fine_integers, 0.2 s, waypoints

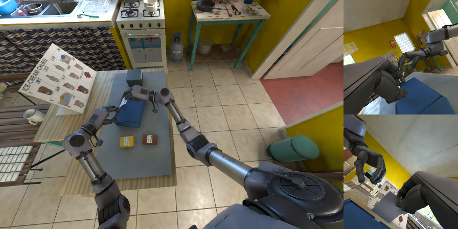R 694 -15 175, 53 67 -52, 28 45 85, 0, tips 15 41 123, 21 53 124, 5 52 125, -11 48 121, -29 50 110. L 626 72 168, 29 -57 -77, -54 57 -62, 14, tips 15 -32 124, 22 -62 125, 5 -61 125, -12 -62 122, -31 -62 110. Base. Camera 215 -33 725, 41 -24 -88, -51 -86 0
69437,-1489,17479,7416,23625,12929,0,1473,4118,12347,2094,5269,12418,500,5187,12468,-1088,4822,12072,-2861,4969,10959,62618,7198,16831,-9786,27069,-10274,1395,1484,-3242,12406,2175,-6154,12504,500,-6119,12510,-1210,-6204,12204,-3126,-6235,10972,0,0,0

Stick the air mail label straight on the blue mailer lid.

69173,-1931,16055,7444,23766,12731,0,1577,5055,12028,2044,4758,12222,500,4716,12234,-1102,4807,12068,-2835,5019,10956,64621,5292,15234,-9359,27179,-10299,1401,1520,-3271,12418,2151,-6175,12508,500,-6098,12539,-1193,-6267,12200,-3130,-6305,10963,22,-11,-1
